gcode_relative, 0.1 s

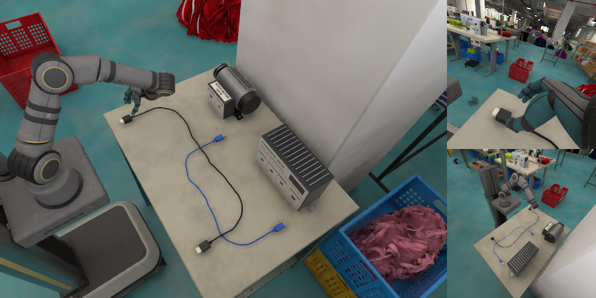R 388 137 66, -52 3 -85, 6 100 0, 44, tips 12 11 104, 18 68 105, 3 68 105. Base. Camera 230 -638 925, 33 43 -84, 82 -57 3

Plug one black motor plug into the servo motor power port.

G91 G1 X-0.3 Y0.5 Z-0.4 A-0.1 B0.1 C0.3 S44.4
